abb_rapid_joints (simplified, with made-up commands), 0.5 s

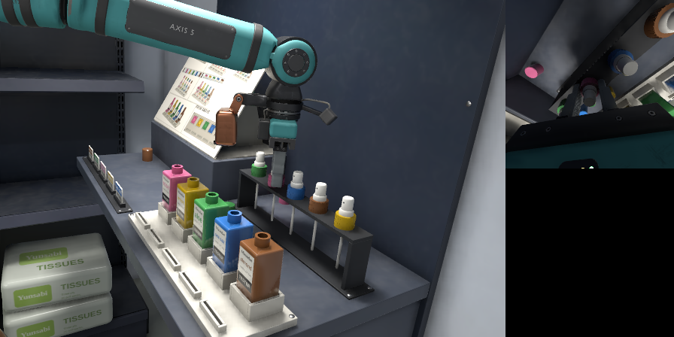R joints -2 17 83 0 79 -168, 831 25 909, 0 0 -100, -17 -98 0, 31. Camera 650 -708 1165, 17 94 -31, 99 -15 9
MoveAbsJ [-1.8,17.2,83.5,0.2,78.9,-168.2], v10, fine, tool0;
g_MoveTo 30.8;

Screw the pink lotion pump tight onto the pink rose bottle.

MoveAbsJ [-1.8,16.9,78.9,0.2,83.8,-168.2], v40, fine, tool0;
g_MoveTo 21.2;
